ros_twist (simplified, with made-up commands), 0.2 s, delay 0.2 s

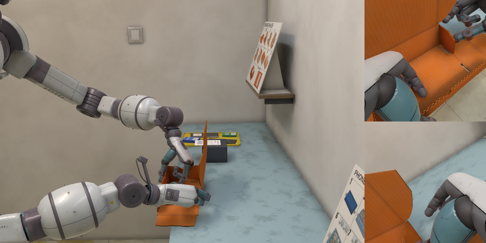R 719 -190 814, 51 72 -46, 82 -58 0, 34, tips 21 20 153, 21 95 154, 9 54 87. L 659 10 790, -46 -17 -87, -79 53 31, 27, tips 21 -24 154, 23 -88 154, 9 -54 92. Base. Camera 504 -1457 1388, 14 96 -24, 99 -15 -3

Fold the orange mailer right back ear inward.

right_twist: {linear: {x: -0.200, y: 0.004, z: 0.050}, angular: {x: -0.19, y: 0.12, z: -0.14}}
right_gripper: {position: 0.035}
right_thumb: {thumb_x: -0.005, thumb_y: -0.001, thumb_z: 0.000}
right_index: {index_x: 0.000, index_y: 0.000, index_z: 0.000}
right_middle: {middle_x: 0.000, middle_y: 0.000, middle_z: 0.000}
left_twist: {linear: {x: 0.000, y: 0.000, z: 0.000}, angular: {x: 0.00, y: 0.00, z: 0.00}}
left_gripper: {position: 0.029}
left_thumb: {thumb_x: 0.000, thumb_y: 0.000, thumb_z: 0.000}
left_index: {index_x: 0.000, index_y: 0.000, index_z: 0.000}
left_middle: {middle_x: 0.000, middle_y: 0.000, middle_z: 0.000}
cmd_vel: {linear: {x: 0.000, y: 0.000}, angular: {z: 0.00}}
